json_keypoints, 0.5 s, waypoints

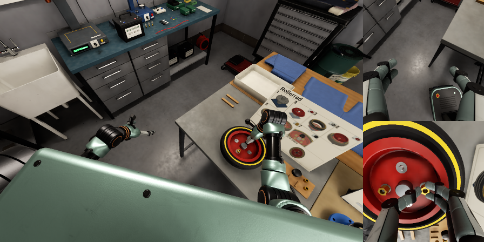R 493 -289 90, 0 0 -100, 80 -60 0, 5, tips 0 -12 145, 12 11 145, -12 10 146. L 402 300 151, 60 -11 -79, -18 -98 0, 107, tips 0 63 145, 12 -61 147, -12 -62 147. Base. Camera 118 17 797, 50 12 -86, 23 -97 0
{"right": {"points": [492.8, -288.2, 210.5, 482.9, -281.1, 90.4, 502.8, -296.1, 90.5], "thumb": [0.0, -11.5, 144.8], "index": [11.5, 11.0, 145.5], "middle": [-11.5, 10.1, 145.9]}, "left": {"points": [329.7, 313.6, 245.3, 391.1, 237.9, 150.8, 413.4, 363.0, 150.6], "thumb": [0.0, 62.8, 145.5], "index": [11.5, -61.3, 146.9], "middle": [-11.5, -61.6, 146.7]}, "base": [0.0, 0.0, 0.000]}

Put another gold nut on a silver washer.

{"right": {"points": [496.8, -287.7, 209.5, 499.0, -277.9, 89.5, 494.5, -297.4, 89.5], "thumb": [0.0, -0.5, 140.0], "index": [11.5, 2.7, 142.1], "middle": [-11.5, 2.2, 142.8]}, "left": {"points": [329.9, 312.7, 245.6, 391.3, 237.1, 151.0, 413.6, 362.0, 150.7], "thumb": [0.0, 62.9, 145.4], "index": [11.5, -61.3, 146.7], "middle": [-11.5, -62.2, 146.0]}, "base": [0.1, -0.1, 0.000]}
